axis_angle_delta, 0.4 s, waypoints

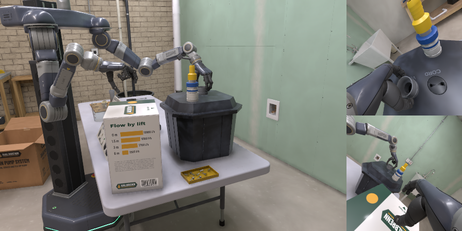R 420 -140 935, 30 29 -91, 66 63 42, 67, tips 15 6 125, 24 88 125, 7 87 125, -10 40 66, -21 39 59. L 655 273 854, -1 0 -100, -85 52 1, 60, tips 15 -10 124, 24 -84 126, 6 -84 125, -9 -41 62, -21 -40 56. Base. Camera 978 -1086 1107, -33 90 -28, 94 33 -4

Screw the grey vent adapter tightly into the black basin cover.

right position: 0.0 0.0 0.0; gripper: 6.7; thumb: 0.1 -0.1 -0.1; index: 0.0 0.0 0.1; middle: -0.1 0.0 0.0; ring: 0.0 0.0 0.0; little: 0.0 0.0 0.0
left position: 0.0 -0.1 0.0; rotation: 0.00 0.00 1.00 49.1; gripper: 6.0; thumb: 0.0 0.0 0.0; index: 0.0 0.0 0.0; middle: 0.0 0.1 0.0; ring: 0.0 0.1 0.4; little: 0.0 0.0 0.2
base: 0.0 0.0 0.0
